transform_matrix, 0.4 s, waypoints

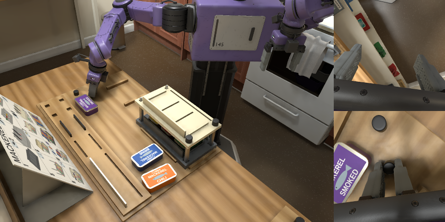R 200 -586 29, -3 -26 -96, -99 13 0, 21. L 346 96 258, 0 0 -100, 0 100 0, 94. Base. Camera 1132 -341 757, -74 6 -67, 4 100 4
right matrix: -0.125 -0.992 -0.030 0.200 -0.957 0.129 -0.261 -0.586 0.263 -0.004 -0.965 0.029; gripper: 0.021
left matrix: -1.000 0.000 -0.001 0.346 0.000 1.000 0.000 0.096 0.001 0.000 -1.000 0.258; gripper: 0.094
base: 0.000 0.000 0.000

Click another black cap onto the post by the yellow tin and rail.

right matrix: -0.183 -0.982 -0.046 0.206 -0.947 0.189 -0.258 -0.567 0.262 -0.004 -0.965 0.063; gripper: 0.001
left matrix: -1.000 0.000 0.000 0.346 0.000 1.000 0.000 0.097 0.000 0.000 -1.000 0.258
